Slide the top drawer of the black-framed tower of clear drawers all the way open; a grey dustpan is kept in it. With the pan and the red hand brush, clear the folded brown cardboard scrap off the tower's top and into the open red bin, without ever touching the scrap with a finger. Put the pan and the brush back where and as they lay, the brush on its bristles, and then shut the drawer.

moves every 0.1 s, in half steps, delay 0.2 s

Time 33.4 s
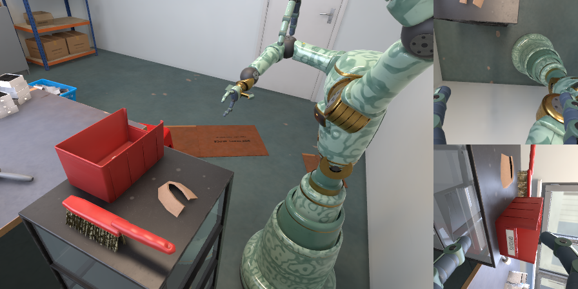C536 R514602436447528420486404475056t500466596i500533597e579576515 L537526375500600500542500591083t500550596i500451597e587515352

R485558483471504518500
R488548488475504513500
R493534493482502509500
R498516497
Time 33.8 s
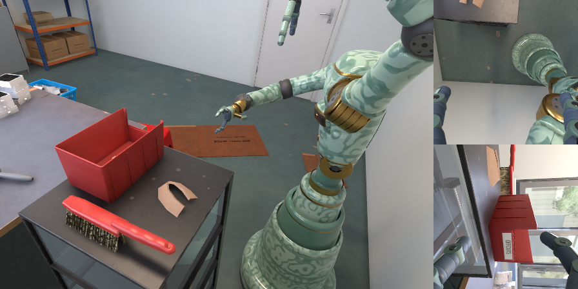C536 R510614432443504418498400496056t500466596i500533597e588612502 L537526375500600500542500591083t500550596i500451597e587515352

R502502499
hold
hold
hold
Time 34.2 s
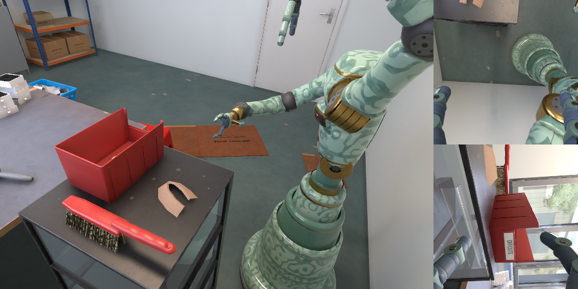C536 R510616432443500418500400500056t500466596i500533597e589617498 L537526375500600500542500591083t500550596i500451597e587515352

hold
R506496501
hold
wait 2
R503500501 L504502502
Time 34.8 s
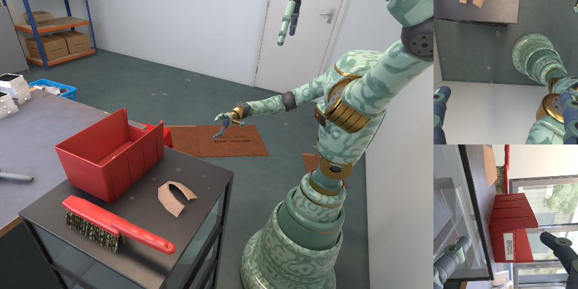C536 R510616432443500418500400500056t500466596i500533597e589617499 L537526375500600500542500591083t500550596i500451597e587515352

R503512501e512542474 L504514502e496514500
R503530501e520578452 L501530502e495532503
R503546501e518586449 L501542502e496542505
R503546501e513574457 L504544502e499544503
R503538501e508564467 L506540501e499542503
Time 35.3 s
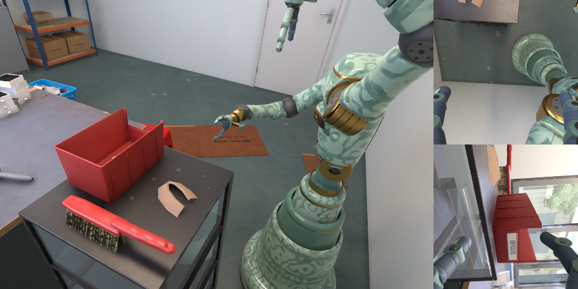C536 R510621432443500418500400500056t500466596i500533597e593630491 L536531375500600500542500591083t500550596i500451597e587521352

R503524501e503548475 L506526499e499532506
Re502524480
L506498501
hold
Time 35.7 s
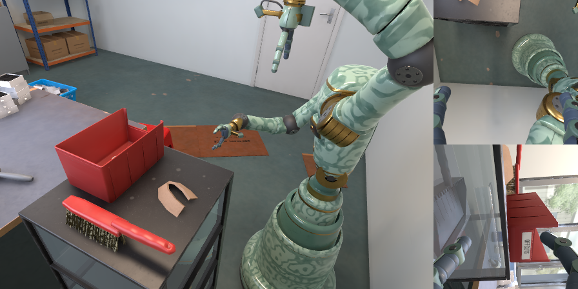C536 R510628432443500418500400500056t500466596i500533597e594640485 L537539375500600500542500591083t500550596i500451597e587528353

hold
R496504493t500504500i500498500
R488510481t500507500i500496500
R480518468t500506500i500495500
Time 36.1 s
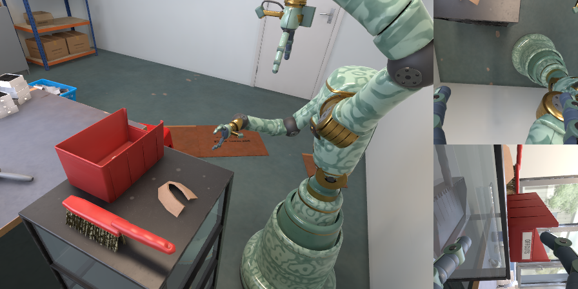C536 R510628431443500418500400500056t500466596i500533597e594640484 L537539375500600500542500591083t500550596i500451597e587527353

R471524457t500502500i500495500
R466526453i500495500
R469522453t500501500i500495500
R474514462t500504500i500495500
